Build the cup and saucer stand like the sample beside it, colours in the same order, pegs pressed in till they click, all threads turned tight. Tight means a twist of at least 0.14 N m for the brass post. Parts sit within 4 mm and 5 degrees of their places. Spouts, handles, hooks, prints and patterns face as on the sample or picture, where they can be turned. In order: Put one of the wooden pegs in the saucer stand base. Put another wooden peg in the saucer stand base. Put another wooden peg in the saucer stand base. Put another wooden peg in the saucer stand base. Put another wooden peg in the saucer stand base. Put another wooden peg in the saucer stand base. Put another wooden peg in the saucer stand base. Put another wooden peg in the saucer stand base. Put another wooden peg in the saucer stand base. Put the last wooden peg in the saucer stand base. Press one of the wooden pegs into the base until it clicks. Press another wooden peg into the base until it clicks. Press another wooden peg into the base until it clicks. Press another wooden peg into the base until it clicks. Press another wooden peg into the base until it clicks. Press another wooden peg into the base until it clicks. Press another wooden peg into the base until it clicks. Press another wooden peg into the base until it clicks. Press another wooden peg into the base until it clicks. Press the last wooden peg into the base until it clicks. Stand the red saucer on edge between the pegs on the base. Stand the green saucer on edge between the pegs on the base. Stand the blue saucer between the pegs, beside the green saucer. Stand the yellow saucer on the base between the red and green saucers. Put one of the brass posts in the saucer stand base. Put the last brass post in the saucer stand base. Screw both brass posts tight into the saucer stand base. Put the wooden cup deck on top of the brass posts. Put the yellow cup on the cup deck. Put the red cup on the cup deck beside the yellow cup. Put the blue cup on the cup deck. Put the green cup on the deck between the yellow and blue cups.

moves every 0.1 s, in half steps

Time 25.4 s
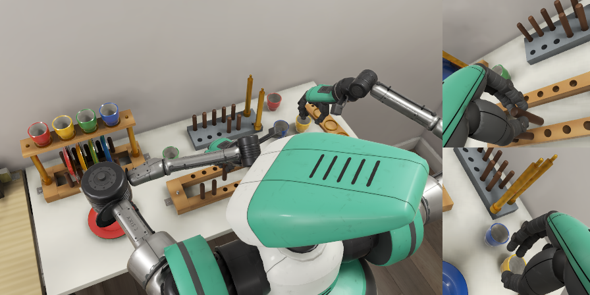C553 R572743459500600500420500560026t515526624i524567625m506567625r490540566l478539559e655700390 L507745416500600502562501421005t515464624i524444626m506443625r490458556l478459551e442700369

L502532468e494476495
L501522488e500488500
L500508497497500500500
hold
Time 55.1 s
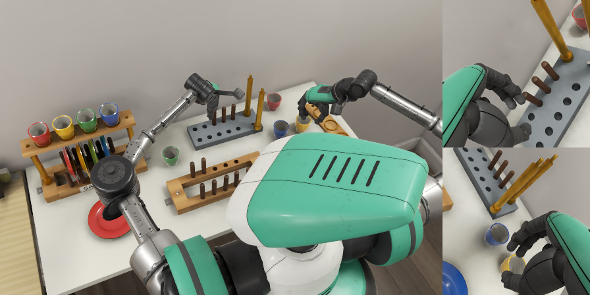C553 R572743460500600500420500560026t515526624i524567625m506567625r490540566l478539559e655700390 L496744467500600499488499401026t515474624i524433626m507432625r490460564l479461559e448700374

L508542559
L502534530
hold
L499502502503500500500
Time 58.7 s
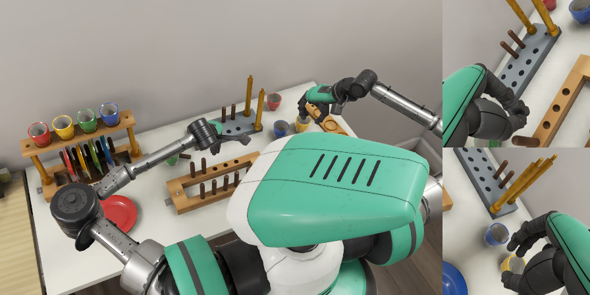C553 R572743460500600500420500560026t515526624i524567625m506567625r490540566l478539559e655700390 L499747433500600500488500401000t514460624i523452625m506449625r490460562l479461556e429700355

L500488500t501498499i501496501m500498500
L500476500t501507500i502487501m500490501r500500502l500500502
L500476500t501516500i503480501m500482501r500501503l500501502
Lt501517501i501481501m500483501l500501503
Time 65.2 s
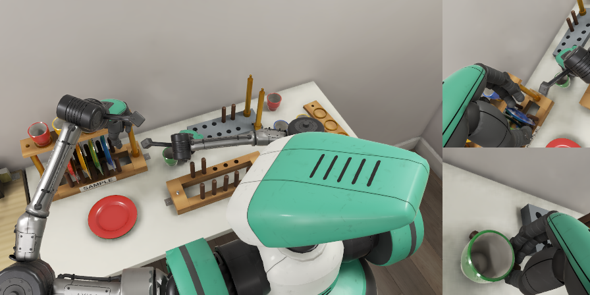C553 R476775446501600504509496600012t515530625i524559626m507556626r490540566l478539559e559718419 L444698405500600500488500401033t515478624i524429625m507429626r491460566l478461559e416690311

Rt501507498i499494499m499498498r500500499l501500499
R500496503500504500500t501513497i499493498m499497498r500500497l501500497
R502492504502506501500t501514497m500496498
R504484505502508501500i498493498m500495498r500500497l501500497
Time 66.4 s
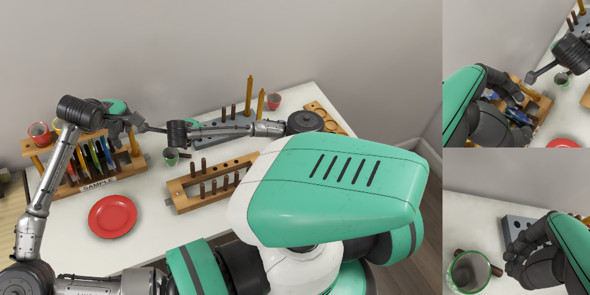C553 R477762447501600504520496598000t515540624i524551625m506550625r490540565l479539559e557713420 L444698405500600500488500401033t515478624i524429625m507429626r491460566l478461559e416691311

R500500500t500503500l500500502
Rt500502499i499498499m500498499
Rt500506498i498496499m500496498r500501498l500500499
Rt500504499i499497499m500498499r500500497l501500497
Rt500502499i500498499r500500498l501500498
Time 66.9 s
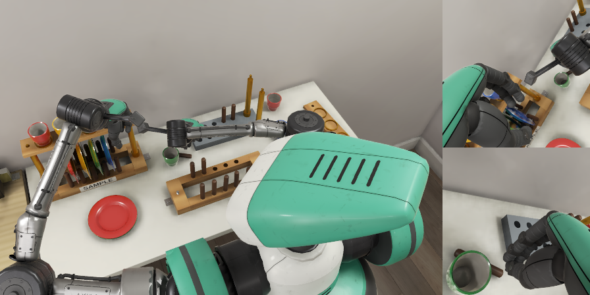C553 R477763447501600504520496598000t515541624i523550625m506549625r490540564l479539558e557713420 L444698405500600500488500401033t515478624i524429625m507429626r491460566l478461559e416691311

R496502499496494502500t500498500i501504500m500505500
R491506498493490502500t500490500i502512501m500513500r500500502l500500502
R494512498494486501500t500485501i500514501m500517501
R498518499497486500500i500514500m500514500
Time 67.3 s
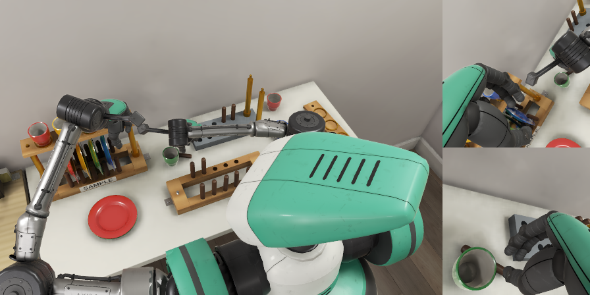C553 R476764447500600500512500599018t515530624i525562626m506564625r490540565l479539559e558713420 L444698405500600500488500401033t515478624i524429625m507429626r491460566l478461559e416691311

R502520501499488502500r500500501l500500501
R502522501500490500500i499504500
R500522500500490500500
R500520500500492500500
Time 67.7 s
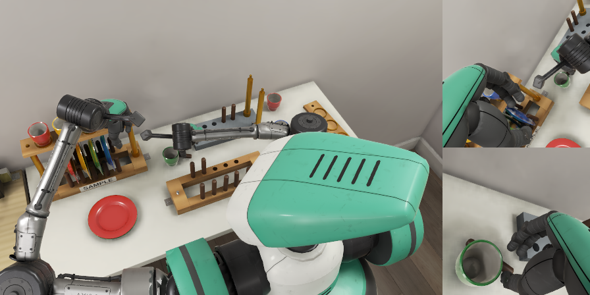C553 R476769447500600500505500600028t515525625i524568626m506568625r490540566l479539560e560715421 L444698405500600500488500401033t515478624i524429625m507429626r491460566l478461559e416691311

R500520500500494500500
R500520500
R500520500
R500520500
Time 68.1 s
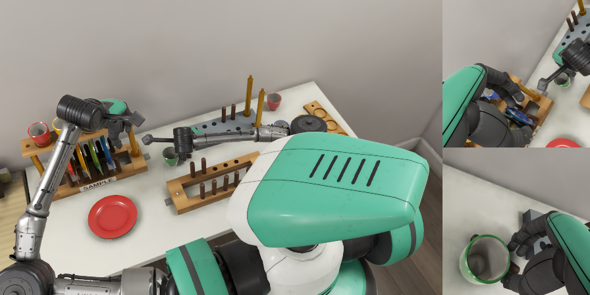C553 R476773447500600500503500600028t515525625i523568626m506568625r490540566l479539560e561717420 L444698405500600500488500401033t515478624i524429625m507429626r491460566l478461559e416691311

R500520500
R501516498
R501510498
hold
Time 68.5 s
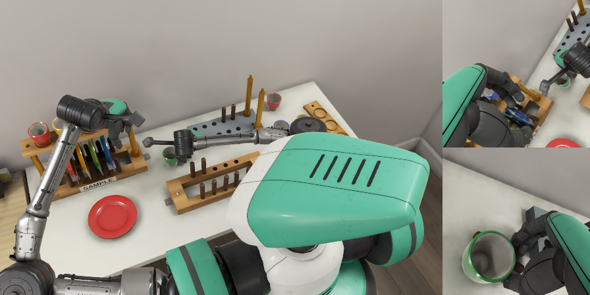C553 R476776447500600500503500600027t515526625i523568626m506568625r490540566l479539560e561719420 L444698404500600500488501401033t515478624i524429625m507429626r491460566l478461559e416691311

Rt500499500
Ri500501500
R500504500t500504500i500496500m500498501
Rt500505500i500494500m500496501
R500502500500502500500m500495500
Rt500506500i500494500m500494500
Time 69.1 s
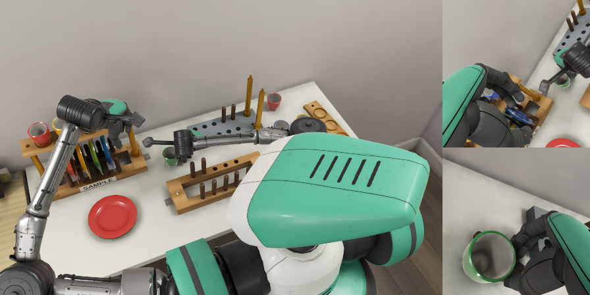C553 R476776447500600500503500600020t515528625i523563626m506565626r490540566l479539560e561719420 L444698404500600500488500401033t515478624i524429625m507429626r491460566l478461559e416691311

Rt500505500i500494500m500494500
R502502501t500506500i500494500m500495500
Rt500507499i500493499m500494499
R500504503500502500500t500502499i500499499m500494499
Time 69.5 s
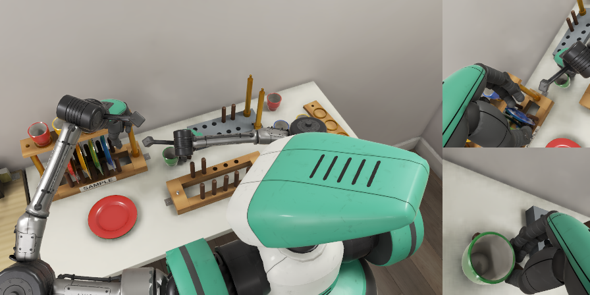C553 R476775447500600500504500600012t515531625i524558626m506558625r490540566l479539560e561719420 L444698404500600500488501401033t515478624i524429625m507429626r491460566l478461559e416691311

R500504503m500495500
R502502504501502498500t500505499i499497499m500501500
R502500504501502498500t501510498i499495499m500500499r500500499l500500499
R504498505500504500500t501515496i499493498m500497497r500500497l500500497
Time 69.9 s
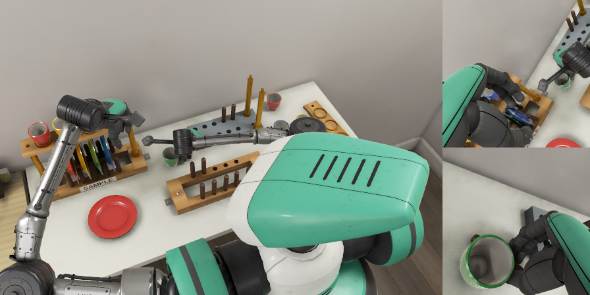C553 R476775447500600500505500600011t515531625i524557626m506556626r490540566l479539560e560719420 L444698405500600500488500401033t515478624i524429625m507429626r491460566l478461559e416691311

R504498505500504500500t502515496i499492498m499494497
R503498502r500500497l501500497
Rr500500497l501501498
Rl501501498
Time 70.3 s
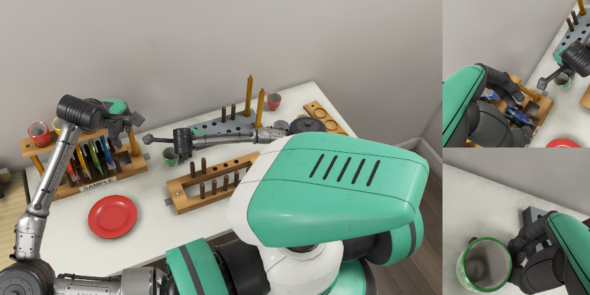C553 R476775448500600500507500600009t514533625i524556626m506557625r491540562l479539556e560719420 L444698405500600500488500401033t515478624i524429625m507429626r491460566l478461559e416691311

Rr500500497l500500498
R500498503
R500496507r499500497l500500498
R500492510500498500500
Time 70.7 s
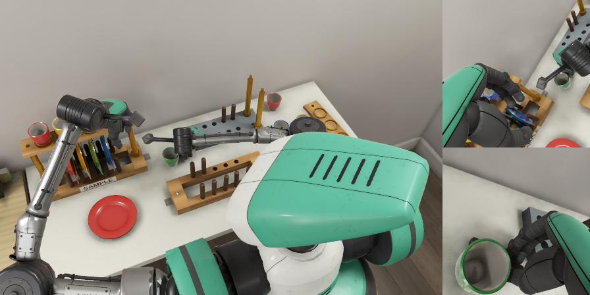C553 R476775449500600500507500600009t514533625i524556626m506556625r490540559l479540554e560719420 L444698405500600500488500401033t515478624i524429625m507429626r491460566l478461559e416691311

R501488508
R501484508i498492497r500501499l500501499e502486504
R502482504500506500500
R502480501500510500500
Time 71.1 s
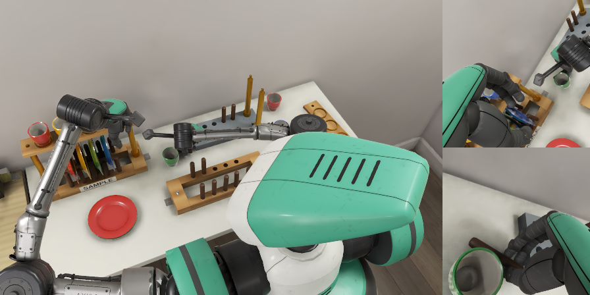C553 R476773450500600500507500600009t514533625i524556626m506556625r490540557l478540552e560716420 L444698405500600500488500401033t515478624i524429625m507429626r491460566l478461559e416690311

R501478498500510500500t503514496r500501499l500501499
R503480500500508500500
R503488500
Rm500495498r500502499
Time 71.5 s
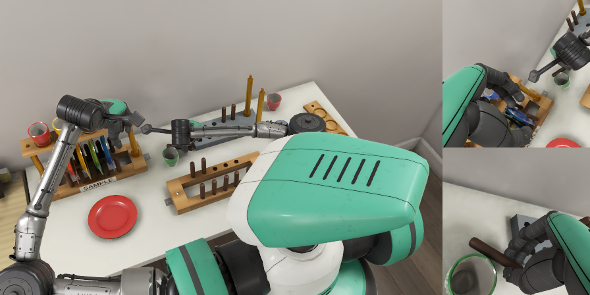C553 R477769450500600500513500599009t514532625i524556626m506556625r490541556l478542551e559715420 L444698405500600500488500401033t515478624i524429625m507429626r491460566l478461559e416690311

R500498500
hold
R500496500 L506500505
R500484500 L532504524500498500500
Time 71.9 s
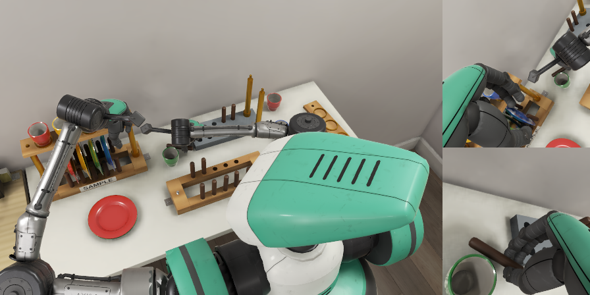C553 R477768450500600500513500599009t514532625i524556626m506556625r490543556l478542551e559715420 L444698405501600500489501401033t515478624i524429625m507429626r491460566l478461559e416690311

R500468500 L560508544
R501454498 L577510557500496500500
R501450498 L584510562500496500500
R501466498 L571510555500496500500
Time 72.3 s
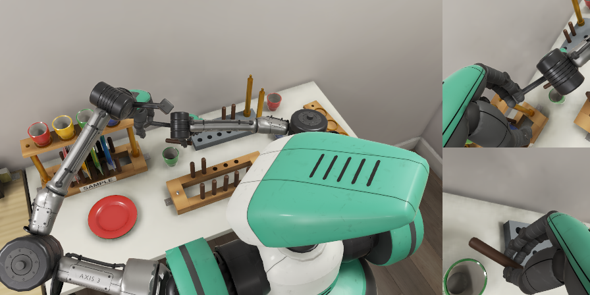C553 R477760450500600500513500599009t514532625i524556626m506556625r490543556l478542551e559712421 L458700416501600500491500400033t515478624i524429625m507429626r491460566l478461559e418688325

L542506530
hold
hold
L497498498
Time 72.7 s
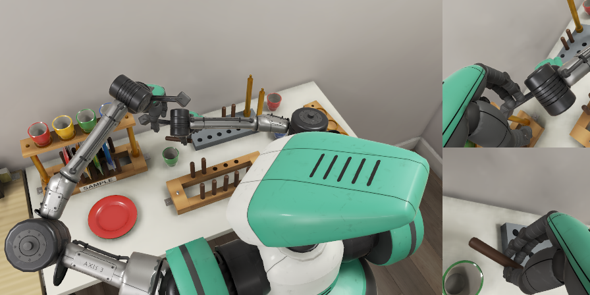C553 R477758450500600500513500599009t514532625i524556626m506556625r490543556l478542551e559711421 L464701420501600500492500400033t515478624i524429625m507429626r491460566l478461559e419687330

hold
R503498500 L502494501
R512492504 L500470500e506482505
R520486507500498503500 L500448500e508474509
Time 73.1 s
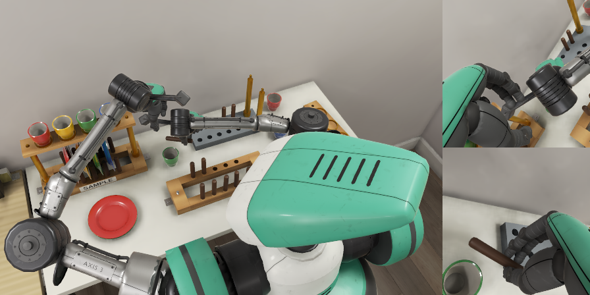C553 R477758450500600500513500599009t514532625i524556626m506556625r490543556l478542551e560711421 L464700420501600500492500400033t515478624i524429625m507429626r491460566l478461559e419686331

R519480505502492514500e551496522 L501450498
R518480499502486527500e570504527 L503468500
R518476496503482532500t504514496i498491496e586508523 L503480500
R522480491502480534500e589514518
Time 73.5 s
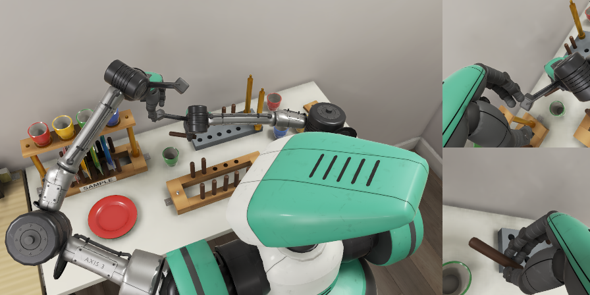C553 R481754451484599501505500600009t515532625i524556626m506556625r490543556l478542551e573711426 L464691420501600500492500400033t515478624i524429625m507429626r491460566l478461559e421682332

R526484490499480534500
R527486491499482534500
R527490491499484534500
R527490491498484536500
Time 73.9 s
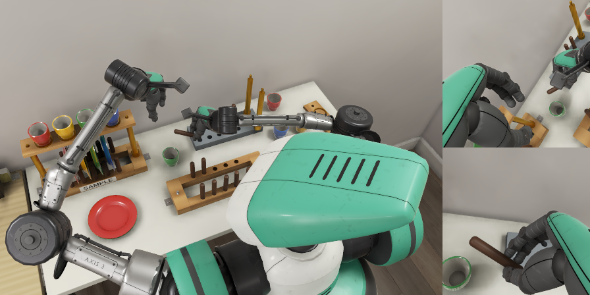C553 R485751449461592497491499600009t515532625i524556625m506556625r490543556l478542551e592716427 L464691420501600500492500400033t515478624i524429625m507429626r491460566l478461559e421682332

R530492490495486536500
R533494490495488536500
R531496489495490536500
R531498489494492538500e578514471 L506502502
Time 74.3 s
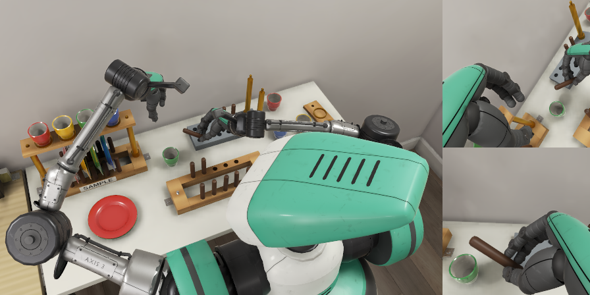C553 R491749446439578490483499598009t515532625i524556625m506556625r490543556l478542551e610721423 L464691420501600500492500400033t515478624i524429625m507429626r491460566l478461559e421682332

R531498489492494537500 L530516513499498502500
R531498489492496537500 L557532524499496502500
R531500489492500540500 L577542531502494501500
R533500487492502540500 L583544533502494501500
